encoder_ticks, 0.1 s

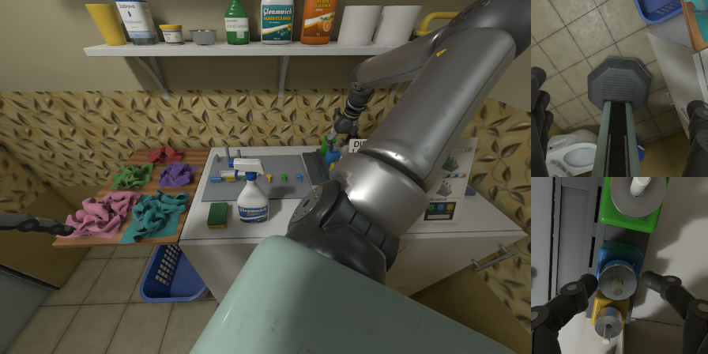R joints 28 133 -73 87 -43 33 -156, 150 -811 984, 12 -14 -98, -69 -73 2, 40, tips 0 -30 145, 23 102 129, 0 28 146, -23 102 129. L joints 142 10 -117 96 -69 50 -98, 485 29 1131, 0 0 -100, 0 -100 0, 126, tips 0 76 145, 23 -74 147, 0 -74 147, -23 -74 147. Torso joints 676. Base. Head -61 42. Camera 94 -76 1409, 36 -64 -68, -87 -49 0
2370,3556,1215,3039,1560,2426,271,40,0,-30,145,23,102,129,0,28,146,-23,102,129,3669,2164,714,3139,1263,2612,937,126,0,76,145,23,-74,147,0,-74,147,-23,-74,147,676,0,0,2048,1359,2531

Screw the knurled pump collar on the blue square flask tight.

2369,3554,1216,3034,1559,2432,270,40,0,-30,145,23,102,130,0,28,146,-23,103,129,3669,2165,714,3139,1263,2612,937,126,0,76,145,23,-74,147,0,-74,147,-23,-74,147,676,0,0,2048,1360,2531
